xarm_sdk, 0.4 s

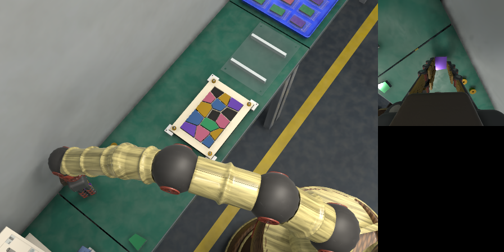R 777 101 50, 0 0 -100, 71 -70 0, 32. Base. Camera 261 308 1520, 18 -34 -92, -92 -40 -3
arm.set_servo_cartesian([777.0, 100.5, 50.1, 179.8, 0.1, 45.4])
arm.set_gripper_position(207)
base.move(0.0, 0.0, 0.0)

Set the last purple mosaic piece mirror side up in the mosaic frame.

arm.set_servo_cartesian([716.2, 11.0, 67.5, 180.1, 0.4, 52.7])
arm.set_gripper_position(182)
base.move(-0.1, 0.1, 0.0)
